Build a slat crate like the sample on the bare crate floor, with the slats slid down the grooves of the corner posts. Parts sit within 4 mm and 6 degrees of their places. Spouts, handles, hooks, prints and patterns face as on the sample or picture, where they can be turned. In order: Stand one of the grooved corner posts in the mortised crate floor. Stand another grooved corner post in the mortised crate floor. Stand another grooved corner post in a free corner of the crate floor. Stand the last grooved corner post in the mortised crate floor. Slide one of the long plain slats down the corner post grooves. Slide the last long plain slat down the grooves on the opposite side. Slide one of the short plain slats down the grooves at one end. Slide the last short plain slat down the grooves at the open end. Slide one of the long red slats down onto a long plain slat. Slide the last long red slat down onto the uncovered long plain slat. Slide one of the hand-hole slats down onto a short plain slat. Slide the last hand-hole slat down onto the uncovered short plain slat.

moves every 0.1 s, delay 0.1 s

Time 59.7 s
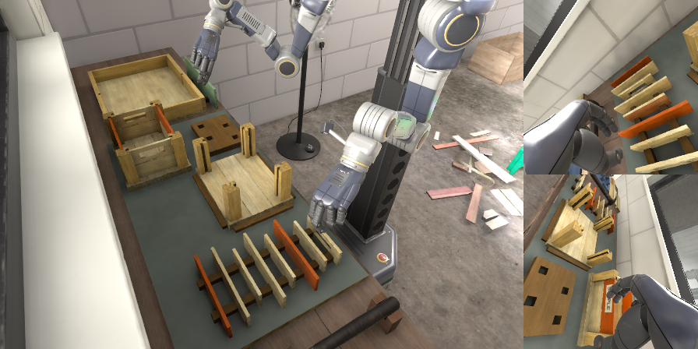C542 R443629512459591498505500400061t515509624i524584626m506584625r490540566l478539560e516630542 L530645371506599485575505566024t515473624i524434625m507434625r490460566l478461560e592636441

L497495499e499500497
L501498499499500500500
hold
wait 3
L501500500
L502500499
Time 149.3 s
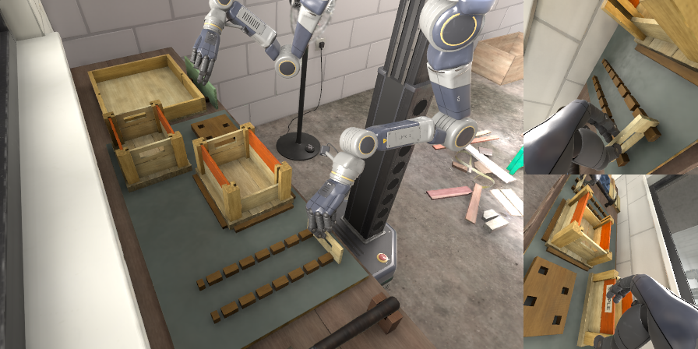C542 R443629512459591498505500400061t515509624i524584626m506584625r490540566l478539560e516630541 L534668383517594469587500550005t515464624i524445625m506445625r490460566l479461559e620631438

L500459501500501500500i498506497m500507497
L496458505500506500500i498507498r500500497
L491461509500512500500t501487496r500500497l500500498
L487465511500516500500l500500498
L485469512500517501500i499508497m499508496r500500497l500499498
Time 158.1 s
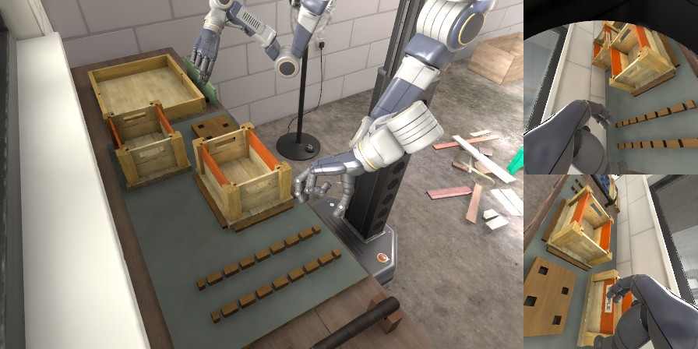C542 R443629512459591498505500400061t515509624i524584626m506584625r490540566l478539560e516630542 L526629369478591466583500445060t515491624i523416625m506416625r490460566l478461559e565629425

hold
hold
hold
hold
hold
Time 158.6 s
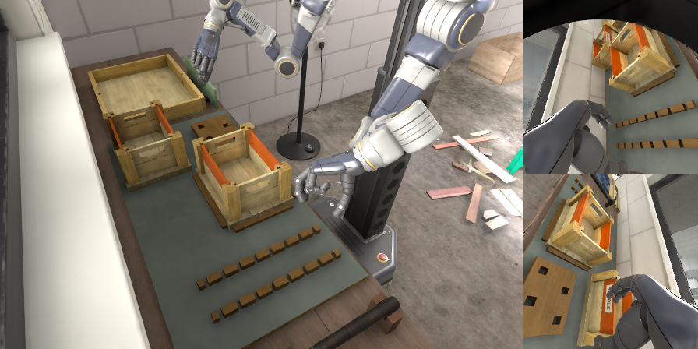C542 R443628512459591498505500400061t515509624i524584626m506584625r490540566l478539560e516630542 L526629369478591466583500445060t515491624i523416625m506416625r490460566l478461559e565629425

hold
hold
hold
hold
hold
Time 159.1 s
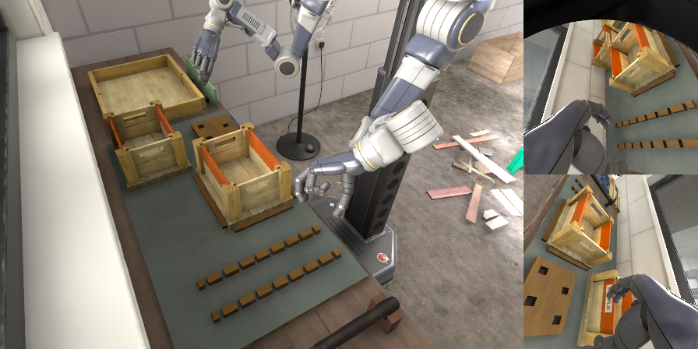C542 R443629512459591498505500400061t515509624i524584626m506584625r490540566l478539560e516630542 L526629369478591466583500445060t515491624i523416625m506416625r490460566l478461559e565629425

done
